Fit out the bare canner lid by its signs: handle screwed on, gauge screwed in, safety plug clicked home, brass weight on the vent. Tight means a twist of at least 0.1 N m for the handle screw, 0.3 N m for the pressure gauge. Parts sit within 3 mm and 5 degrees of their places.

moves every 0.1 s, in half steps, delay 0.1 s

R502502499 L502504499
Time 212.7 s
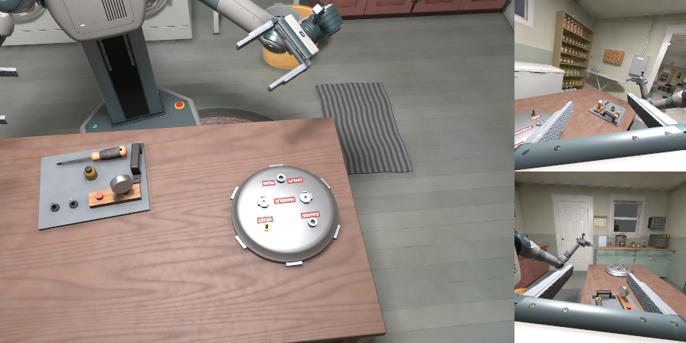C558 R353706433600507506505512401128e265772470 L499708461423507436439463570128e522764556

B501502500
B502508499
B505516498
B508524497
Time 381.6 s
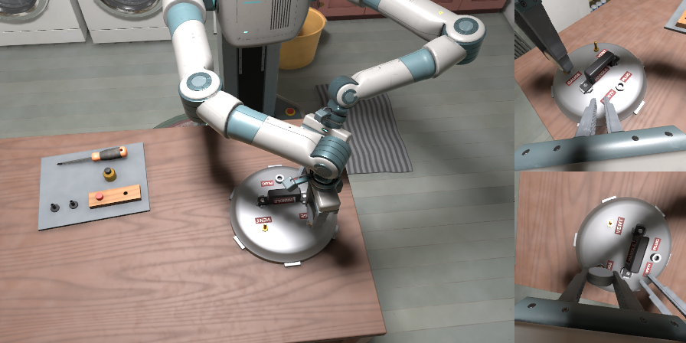C558 R540755378500600500481500598056e470697427 L536765411466579449417500555017e635695478

hold
R499500502500500500520
hold
hold
hold
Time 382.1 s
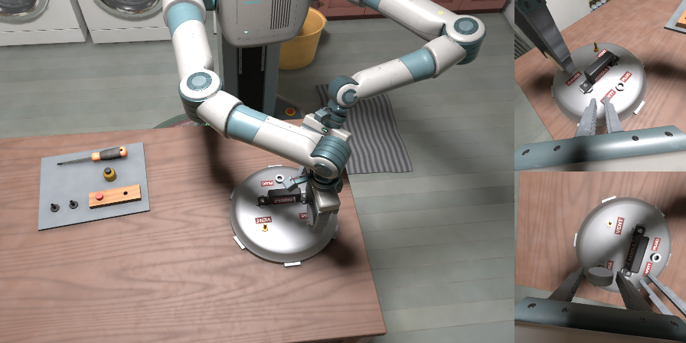C558 R540755378500600500481500598076e470697427 L536765411466579449417500555017e635695478

R498502501500476500500
R498502501500432500500
R498502501500390500500
R498502501500368500500
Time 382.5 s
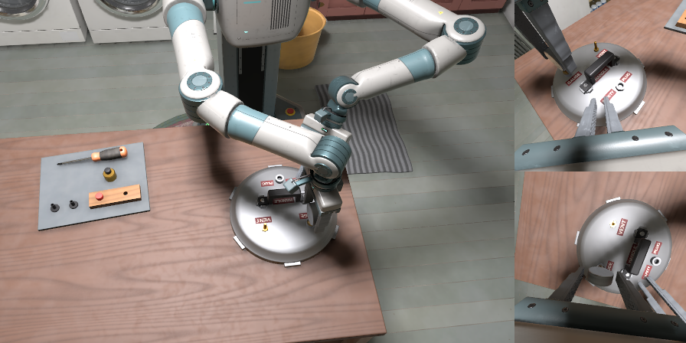C558 R540755378500600500461500592076e470697427 L536765411466579449417500555017e635695478

R498502501500360500500
R498502501500356500500
R499502502498356499500
R499502502498356499500
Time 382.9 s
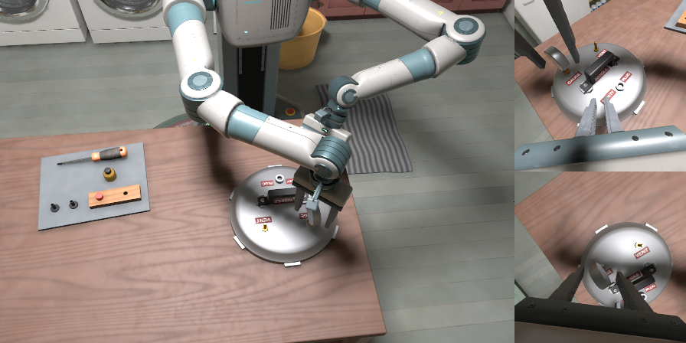C558 R539755378500600500406500535076e470696427 L536765411466579449417500555017e635695478

R498502501500356500500
R498500501500356500500
R498500501500356500500
R498502501500356500500
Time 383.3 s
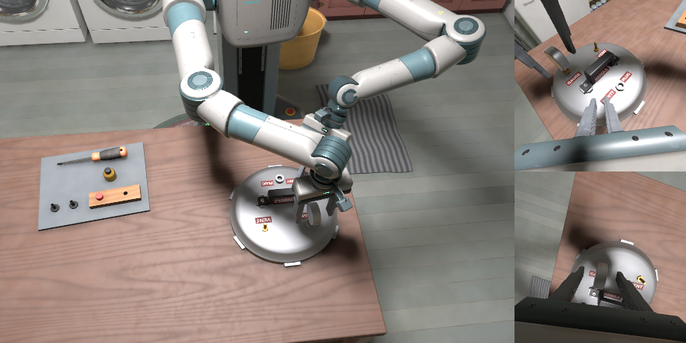C558 R539755378500600500407500464076e470696427 L536765411466579449417500555017e635695478

R498502501500356500500
R499502502500358500500
R499502502500358500500
R498502501500356500500
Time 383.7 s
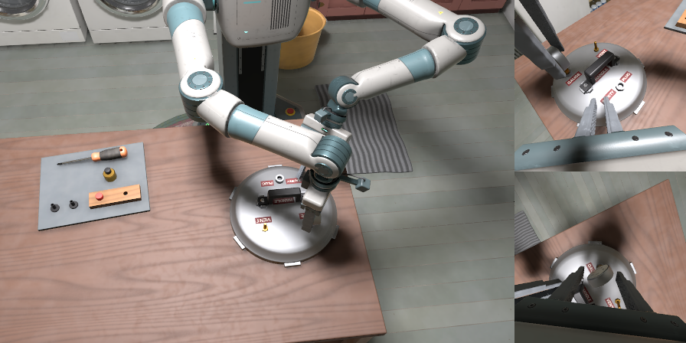C558 R540755378500600500473500404076e470696427 L536765411466579449417500555017e635695478

R498502501500356500500
R498500501500356500500
R499500502500356500500
R498500501500356500500
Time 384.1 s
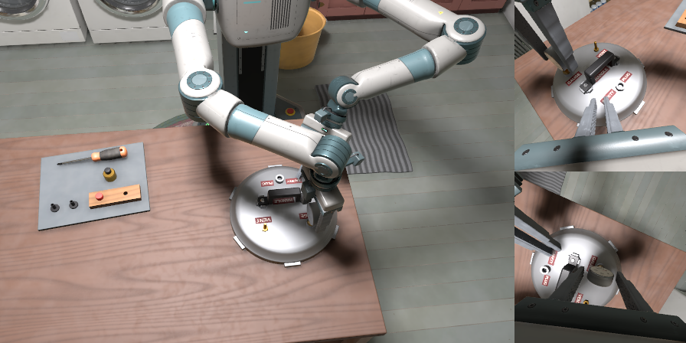C558 R539755378500600499553500415076e470696427 L536765411466579449417500555017e635695478

R498502501502356501500
R498502501502356501500
R499502502500372500500
R499502502500402500500
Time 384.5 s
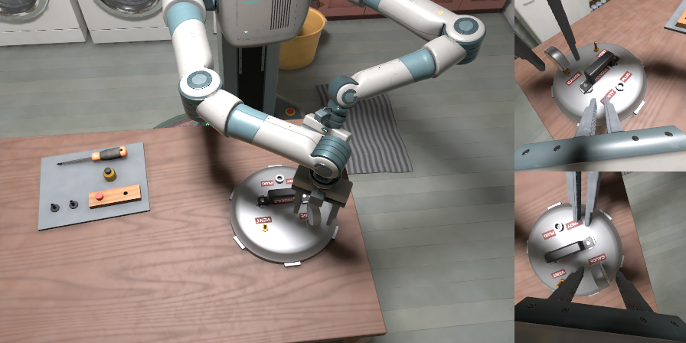C558 R539755378500600500598500482076e470696427 L536765411466579449417500555017e635695478

R498502501500436500500
hold
hold
hold
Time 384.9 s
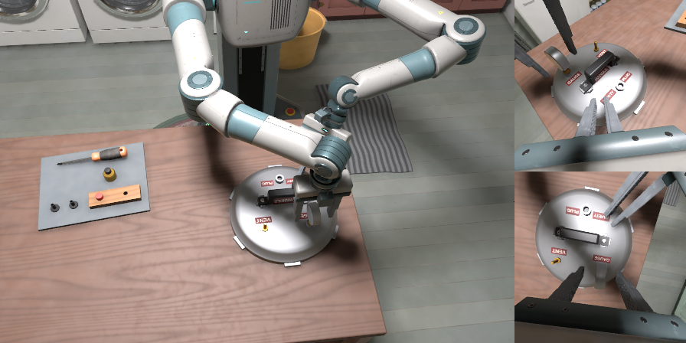C558 R539755378500600500598500518076e470696427 L536765411466579449417500555017e635695478

R499500502500500500460
R499500502500500500460
R499502502500500500460
R498502501500500500460
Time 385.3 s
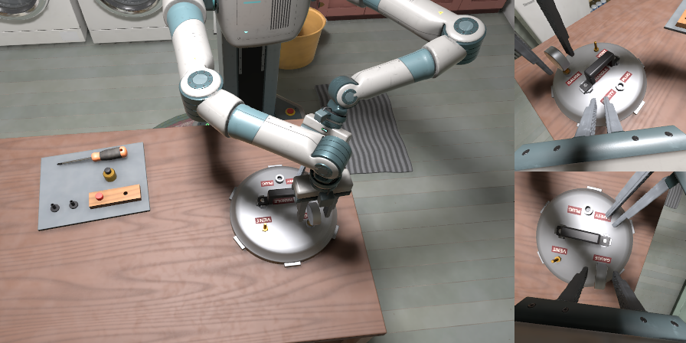C558 R540755378500600500598500519034e470696427 L536765411466579449417500555017e635695478

R498502501500500500466
hold
R498502501500524500500
R498502501500568500500
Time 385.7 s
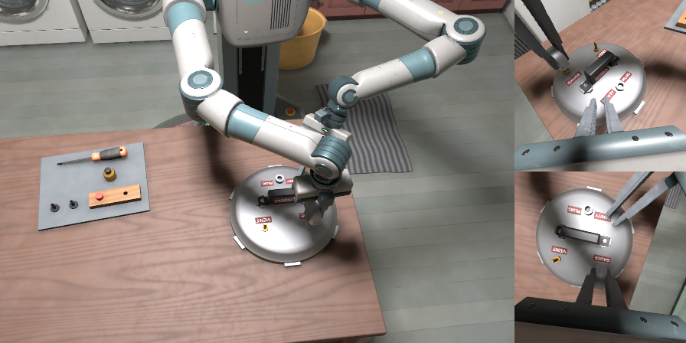C558 R540755378500600500598500519021e470696427 L536765411466579449417500555017e635695478

R498502501500610500500
R498502501500632500500
R498502501500640500500
R498502501500644500500
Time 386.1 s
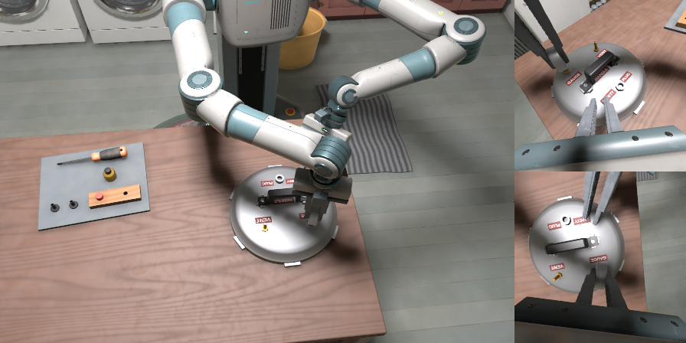C558 R540755378500600500592500460021e470696427 L536765411466579449417500555017e635695478

R498502501500644500500
R498502501500644500500
R498502501500644500500
R498502501500644500500
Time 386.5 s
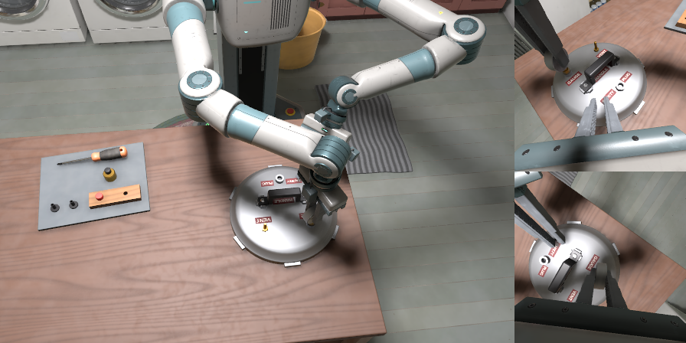C558 R540755378500600500532500405021e470696427 L536765411466579449417500555017e635695478

R498502501500644500500
R498502501500644500500
R498502501500644500500
R498502501500644500500
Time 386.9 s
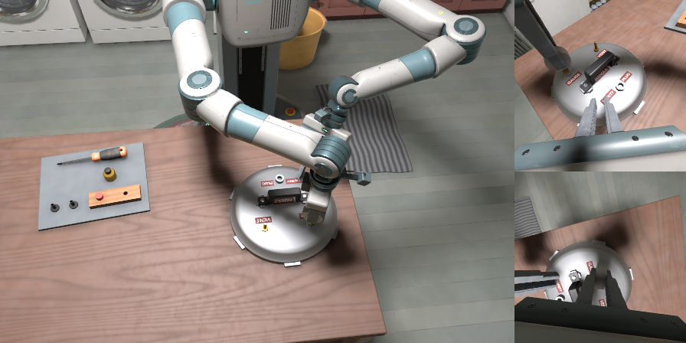C558 R540755378500600500452500412021e470696427 L536765411466579449417500555017e635695478

R498502501500644500500e508508502
R497502503500644500500
R497502503500644500500
R497502503500644500500
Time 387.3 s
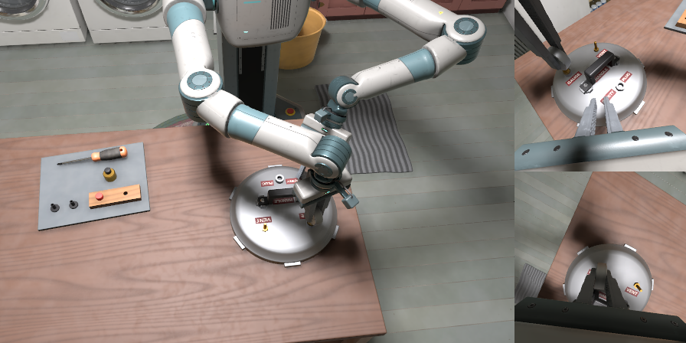C558 R540755378500600500403500476021e470697427 L536765411466579449417500555017e635695478

R497502503501644498500
R499502502501644498500
R499502502501644498500
R499502502501644498500
